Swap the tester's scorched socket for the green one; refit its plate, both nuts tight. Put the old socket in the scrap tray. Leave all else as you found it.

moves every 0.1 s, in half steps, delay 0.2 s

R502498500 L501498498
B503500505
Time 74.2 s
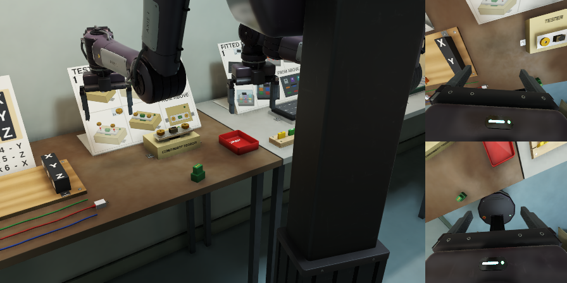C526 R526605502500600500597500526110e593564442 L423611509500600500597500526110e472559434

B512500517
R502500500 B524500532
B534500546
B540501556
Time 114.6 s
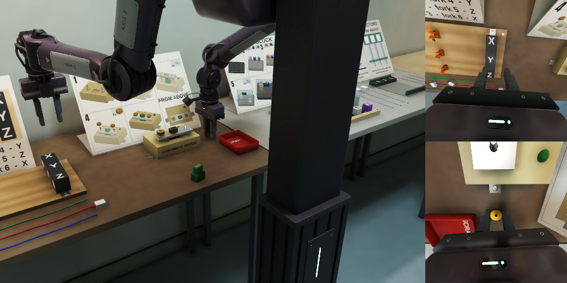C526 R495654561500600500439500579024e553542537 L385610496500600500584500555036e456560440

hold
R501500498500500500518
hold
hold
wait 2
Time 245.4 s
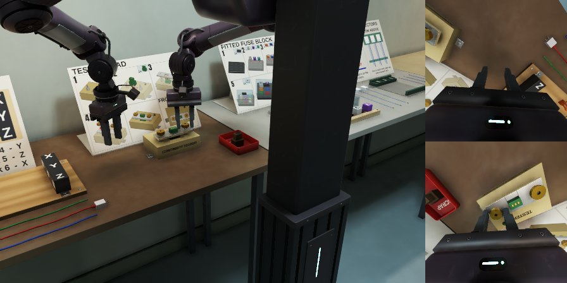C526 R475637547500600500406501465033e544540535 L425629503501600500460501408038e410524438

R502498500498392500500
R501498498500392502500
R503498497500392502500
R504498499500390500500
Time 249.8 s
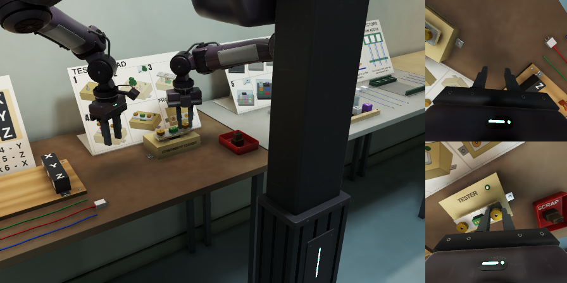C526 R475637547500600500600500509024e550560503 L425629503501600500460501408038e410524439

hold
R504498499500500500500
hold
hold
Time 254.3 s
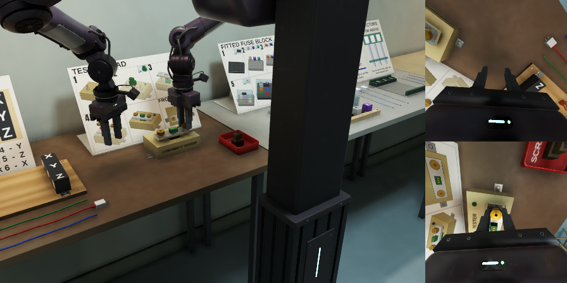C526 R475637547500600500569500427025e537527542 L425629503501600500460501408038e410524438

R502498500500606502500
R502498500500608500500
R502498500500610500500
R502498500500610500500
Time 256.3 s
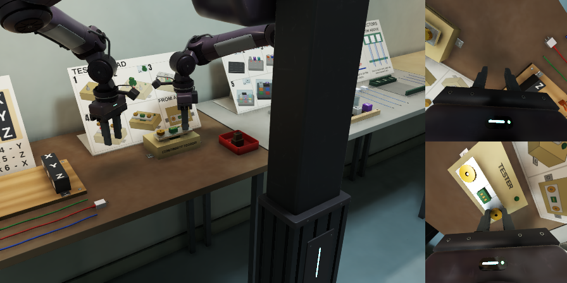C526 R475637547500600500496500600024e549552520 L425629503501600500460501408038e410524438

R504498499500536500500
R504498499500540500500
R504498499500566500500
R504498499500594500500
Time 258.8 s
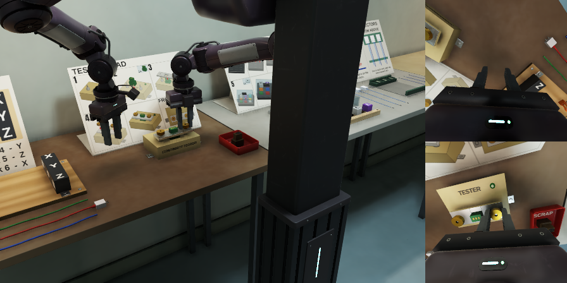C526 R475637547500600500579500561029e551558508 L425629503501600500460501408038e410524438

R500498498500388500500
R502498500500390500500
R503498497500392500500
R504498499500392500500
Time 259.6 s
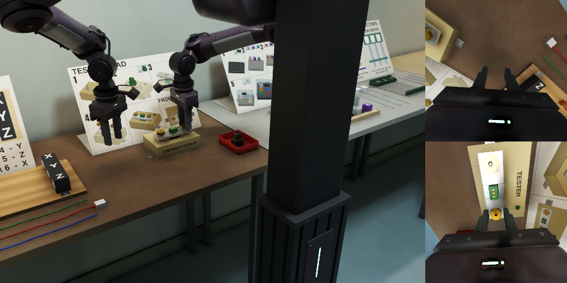C526 R475638547500600500430500571032e547548526 L425629503501600500460501408038e410524438

R504498499500392500500
R504498499500392500500
R504498499500390500500
R502498500500390500500
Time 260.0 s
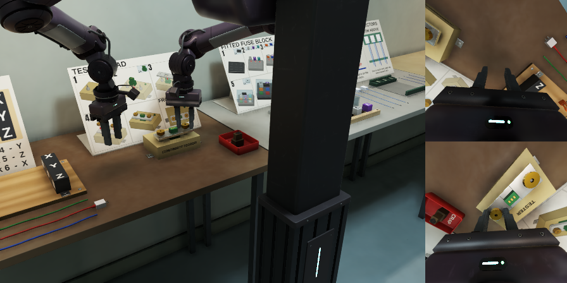C526 R475638547500600500400500496032e545542533 L425629503501600500460501408038e410524438

R502498500498392500500
R503498497498392500500
R503496497500392502500
R502496500500392502500
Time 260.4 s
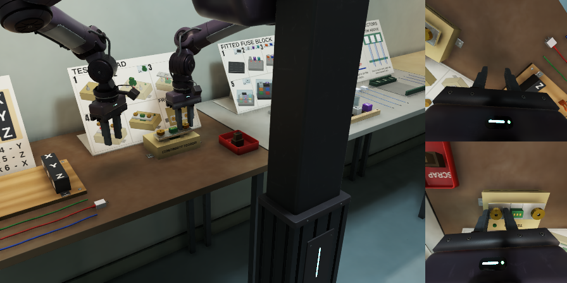C526 R475638547501600500436500423032e542537537 L425629503501600500460501408038e410524438

R502498500500390500500
R501498498500390500500
R504498499500392500500
R504498499500392500500
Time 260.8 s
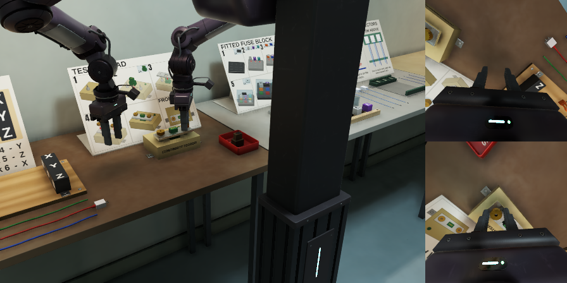C526 R475638547500600500514500401032e539531540 L425629503501600500460501408038e410524438

R504498499500398500500
R501498498498436500500
hold
R504498499500498500500
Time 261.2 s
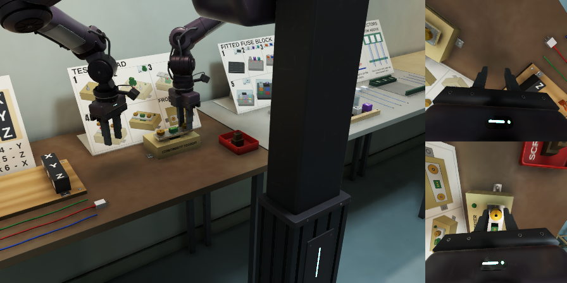C526 R475638547500600500574500433032e536526542 L425629503501600500460501408038e410524438

hold
R504498499500502500482
hold
R504498499500504500500
R504498499500510500500
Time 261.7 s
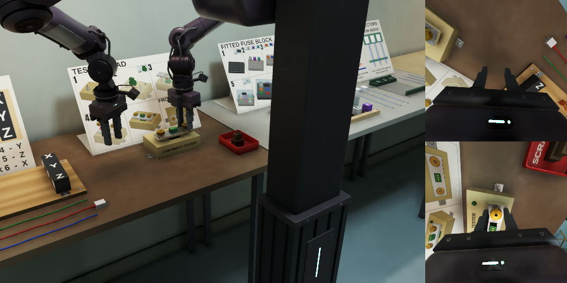C526 R475638547500600500574500433032e536526542 L425629503501600500460501408038e410524438

R504498499500520500500
R504498499500554500500
R504498499500590500500
R504498499500606500500
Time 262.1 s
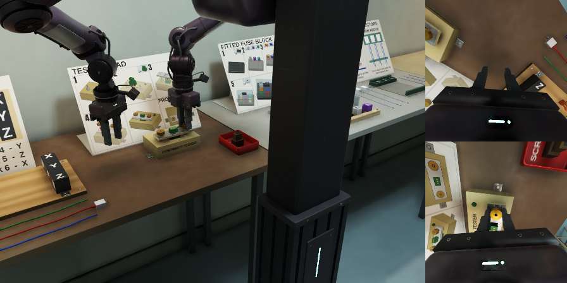C526 R475638547500600500565500424024e537528542 L425629503501600500460501408038e410524438

R504498499500608500500
R504498499500610500500
R504498499500610500500
R504498499500608500500
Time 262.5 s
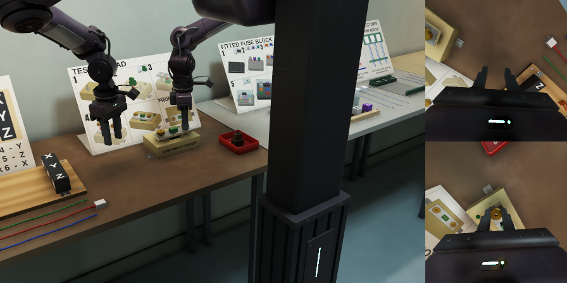C526 R475638547500600500490500400024e540533539 L425629503501600500460501408038e410524438

R504498499500608500500
R504498499500610500500
R504498499500610500500
R504498499500610500500e506528476
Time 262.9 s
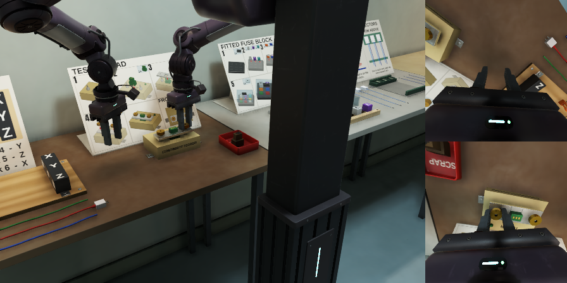C526 R475638547500600500420500440024e543538536 L425629503501600500460501408038e410524438

R504498499500608500500
R502498500500608500500
R502498500500610500500
R502498500500610500500
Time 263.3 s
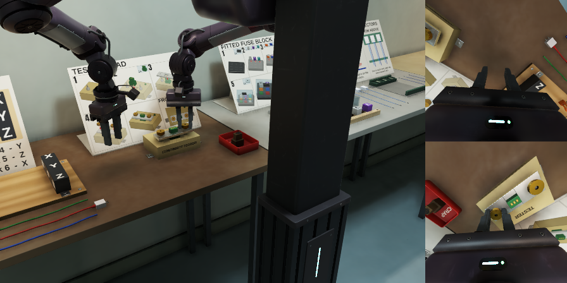C526 R475638547500600500402500519024e546544531 L425629503501600500460501408038e410524438

R502498500500608500500
R502498500500608500500
R502498500500610500500
R502498500500610500500
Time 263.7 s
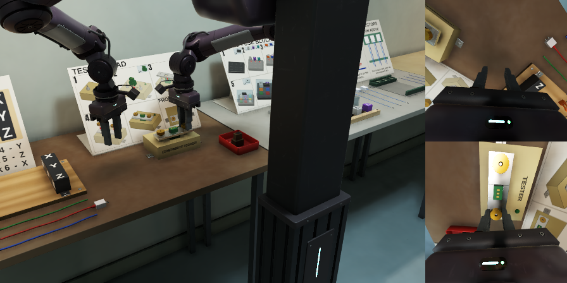C526 R475638547500600500449500586024e548550524 L425629503501600500460501408038e410524438

R502498500500608500500
R502498500500608500500
R502498500500608500500
R502498500500608500500
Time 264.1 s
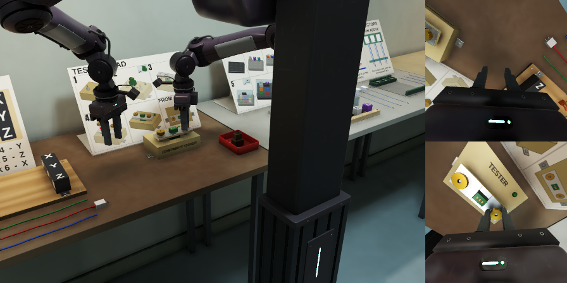C526 R475638547500600500529500596024e550555515 L425629503501600500460501408038e410524438

R502498501500608502500
R502498501500608502500
R504498501500602500500
R504498501500562500500
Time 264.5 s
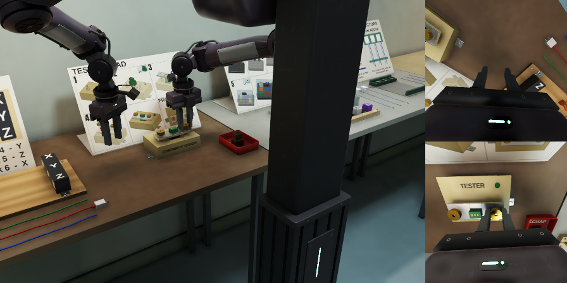C526 R475638547500600500591500542024e550559506 L425629503501600500460501408038e410524438

R504498501500520500500
hold
hold
R504498499500500500500
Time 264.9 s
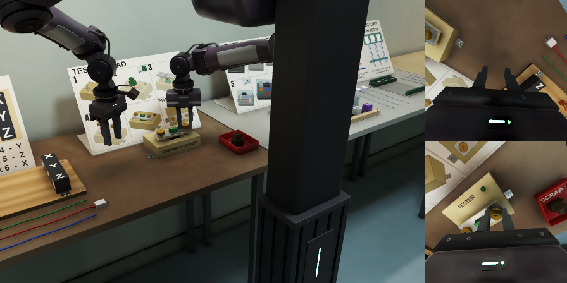C526 R475638547500600500600500505024e550559503 L425629503501600500460501408038e410524438

hold
hold
hold
R504498501500494500510
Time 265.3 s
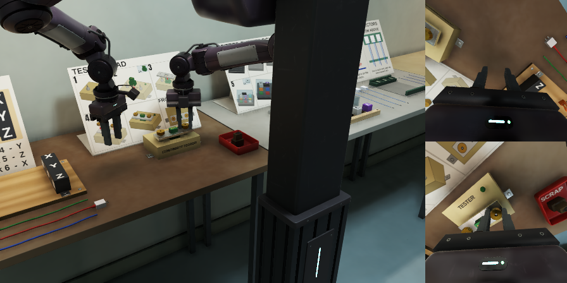C526 R475638547500600500600500504024e550559503 L425629503501600500460501408038e410524438

R504498501500492500509
R504498501500488500500
R504498501500478500500
R504498501500444502500
R501498498500408502500
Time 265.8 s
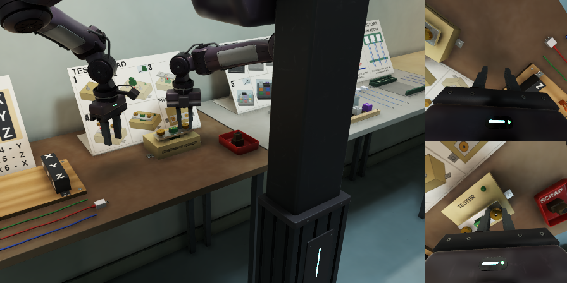C526 R475638547500600500600500510032e550559504 L425629503501600500460501408038e410524438

R501498498500392500500
R502498500500390500500
R504498499500390500500
R503498497500390500500
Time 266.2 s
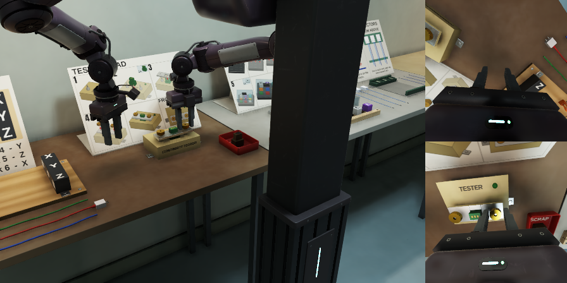C526 R475638547500600500571500570033e551557511 L425629503501600500460501408038e410524438

R503500497500392500500
R502498500500392500500
R502498500500392498500
R504498499500392498500
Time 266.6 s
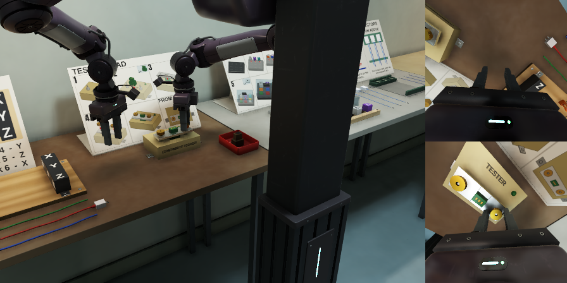C526 R475638547500600501495499600033e549553520 L425629503501600500460501408038e410524438

R504498499498392500500
R502498500498392500500
R504498499500392500500
R501496498500392500500
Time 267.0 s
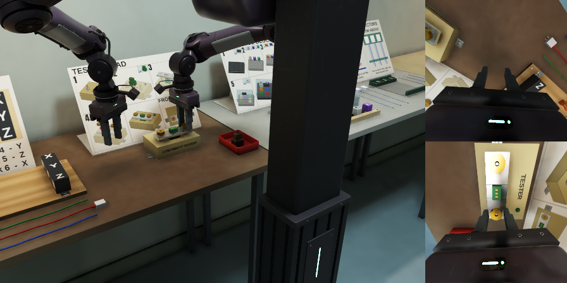C526 R475638547500600500423500563033e547546528 L425629503501600500460501408038e410524438

R502496500500392500500
R504498499500390500500
R504498499498390500500
R502498500498392500500
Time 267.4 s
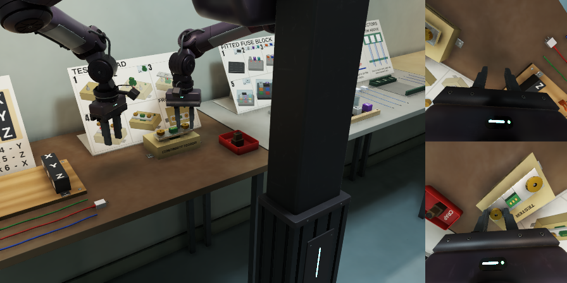C526 R475638547501600500401501485033e544541534 L425629503501600500460501408038e410524438

R502498500500392502500
R503498497500392502500
R503498497500392500500
R501498498500392500500
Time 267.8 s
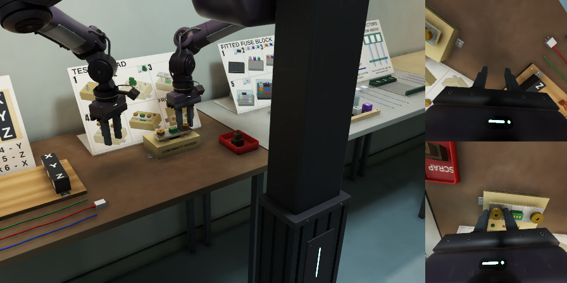C526 R475638547500600500445500417033e542535538 L425629503501600500460501408038e410524438

R502498500500390500500
R504496499500390500500
R502496500498392500500
R504498499498400500500
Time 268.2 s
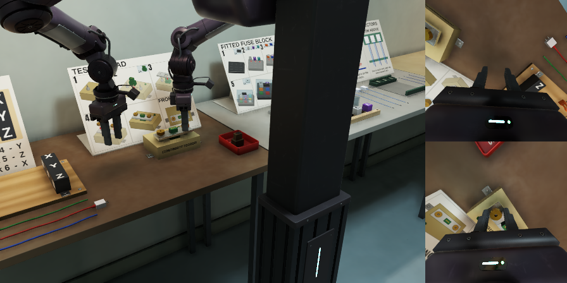C526 R475638547500600500525500403033e538530541 L425629503501600500460501408038e410524438

R504498499500438500500
R503498497500478500500
hold
hold
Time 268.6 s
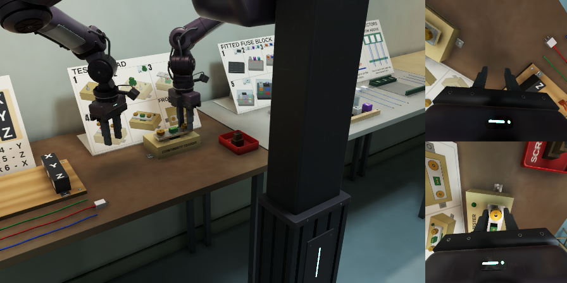C526 R475638547500600500574500433033e536526542 L425629503501600500460501408038e410524438

R504498499500502500482
R504498499500506500500
R504498499500510502500
R504500499500518502500
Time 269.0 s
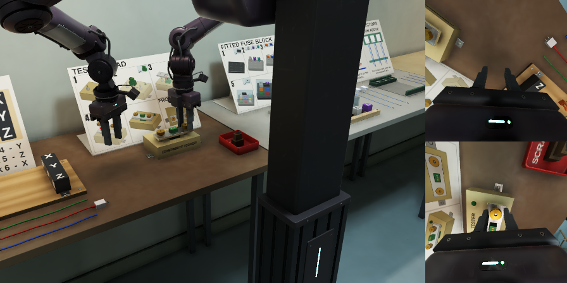C526 R475638547500600500574500433033e536526542 L425629503501600500460501408038e410524438

R502498500500554500500
R502498500500590500500
R504500499500606500500
R504498499500608500500
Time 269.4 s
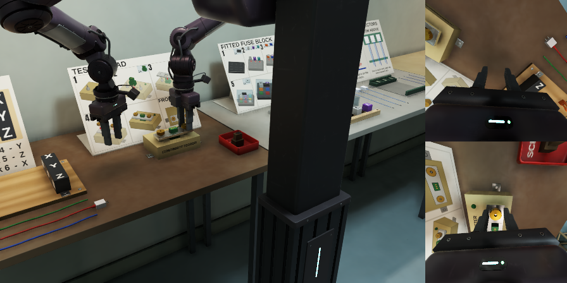C526 R475638547500600500550500413032e538529541 L425629503501600500460501408038e410524438

R504498499500610500500
R504498499500604500500
R504498499500578500500
R504498499500552500500
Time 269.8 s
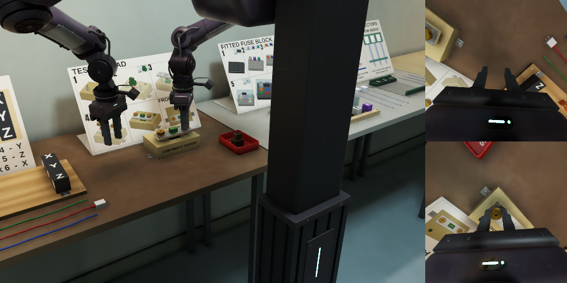C526 R475638547500600500470500405024e541534539 L425629503501600500460501408038e410524438

R504498499500538500500
R504498499500536500500
R504498499500536500500
R504498499500540500500
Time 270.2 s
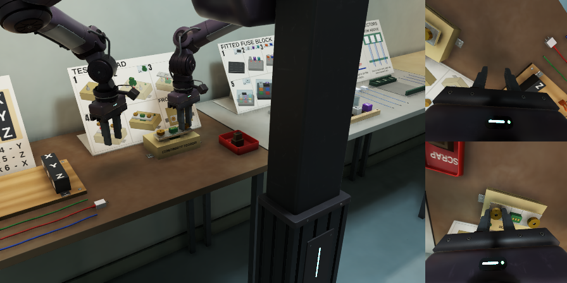C526 R475638547500600500435500424024e543536538 L425629503501600500460501408038e410524438

R504498499500566500500
R504498499500594500500
R504498499500606500500e506526474
R504498499500610500500
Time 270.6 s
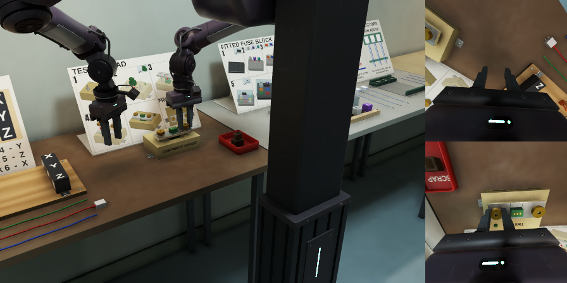C526 R475638547500600500409500459024e544540535 L425629503501600500460501408038e410524438

R504498499500610500500
R504498499500604500500
R504498499500578500500
R504498499500550500500
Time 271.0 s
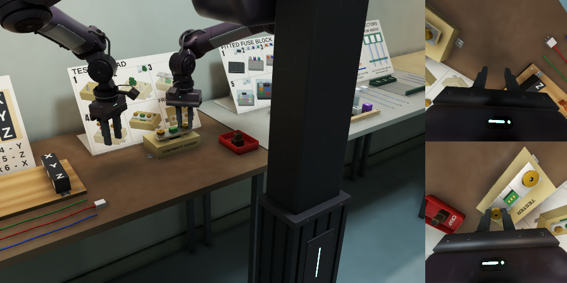C526 R475638547500600500408500539024e547546529 L425629503501600500460501408038e410524438

R504498499500538500500
R504498499500536500500
R504498499500536500500
R504498499500540500500
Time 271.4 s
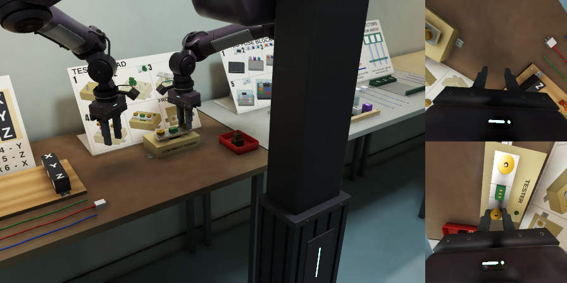C526 R475638547500600500431500572024e548548527 L425629503501600500460501408038e410524438

R504498499500566500500
R504498499500594500500
R504498499500608500500
R502498500500610500500
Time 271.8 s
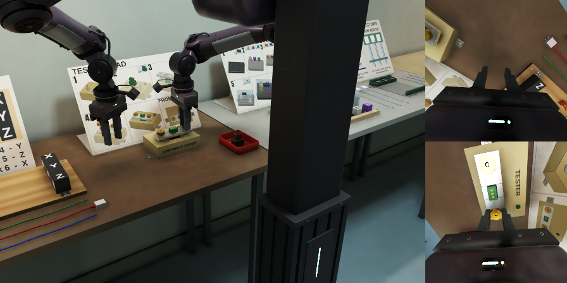C526 R475638547500600500468500595024e549551522 L425629503501600500460501408038e410524438

R502498500500608500500
R502498500500608502500
R504498499500610502500
R504498499500604500500
